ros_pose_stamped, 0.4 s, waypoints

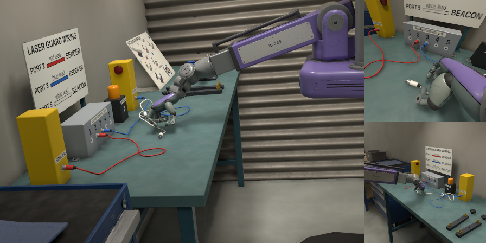R 643 198 26, -13 49 -86, 97 25 0, 10, tips 18 27 104, 18 68 105, 6 36 87, -9 32 78, -18 32 70. Base. Camera -11 1655 527, 35 -89 -29, -94 -33 -11
pose: {position: {x: 0.6426, y: 0.1985, z: 0.0257}, orientation: {x: -0.592, y: -0.762, z: -0.160, w: 0.207}}
gripper: {position: 0.0101}
thumb: {thumb_x: 0.0176, thumb_y: 0.0273, thumb_z: 0.1040}
index: {index_x: 0.0177, index_y: 0.0684, index_z: 0.1052}
middle: {middle_x: 0.0061, middle_y: 0.0364, middle_z: 0.0866}
ring: {ring_x: -0.0089, ring_y: 0.0316, ring_z: 0.0784}
little: {little_x: -0.0185, little_y: 0.0324, little_z: 0.0701}
base: {forward: 0.0000, left: 0.0000, turn_left: 0.000}

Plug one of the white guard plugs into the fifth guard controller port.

pose: {position: {x: 0.6360, y: 0.2298, z: -0.0050}, orientation: {x: -0.579, y: -0.774, z: -0.154, w: 0.206}}
gripper: {position: 0.0102}
thumb: {thumb_x: 0.0176, thumb_y: 0.0276, thumb_z: 0.1040}
index: {index_x: 0.0177, index_y: 0.0680, index_z: 0.1052}
middle: {middle_x: 0.0058, middle_y: 0.0364, middle_z: 0.0861}
ring: {ring_x: -0.0090, ring_y: 0.0309, ring_z: 0.0774}
little: {little_x: -0.0180, little_y: 0.0319, little_z: 0.0702}
base: {forward: 0.0000, left: -0.0001, turn_left: 0.000}
